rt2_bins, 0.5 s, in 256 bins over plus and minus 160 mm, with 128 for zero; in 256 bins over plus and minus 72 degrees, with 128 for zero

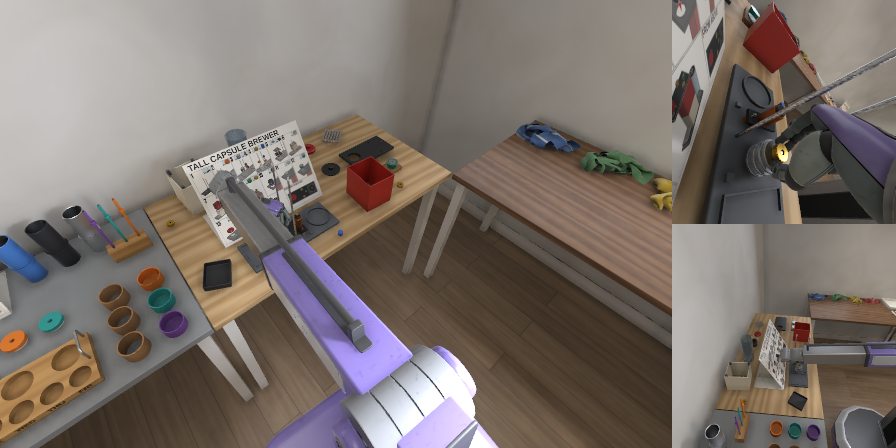R 717 -100 74, -29 -3 -96, -39 -91 15, 21, tips 13 28 122, 23 65 123, 6 65 123, -8 28 66, -17 31 57. Base. Camera 22 128 894, 55 -36 -75, -55 -84 0

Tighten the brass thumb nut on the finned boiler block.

0 128 128 128 128 128 128 202 126 119 131 129 132 129 128 133 129 128 128 128 128 128 128 128 128 128
